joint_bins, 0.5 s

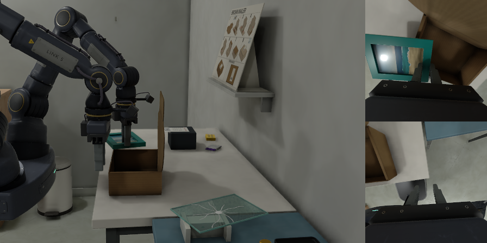R joints -8 9 -10 114 -22 59 9, 375 -265 153, 0 0 -100, 0 -100 0, 35. L joints -27 32 -2 103 -21 56 58, 424 65 121, -1 0 -100, 34 -94 0, 19. Torso joints 470. Base. Camera 505 -1268 496, 8 97 -22, 100 -8 3

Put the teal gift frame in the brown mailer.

128 128 128 128 128 128 128 82 105 175 147 74 126 147 111 24 128 128 128 128
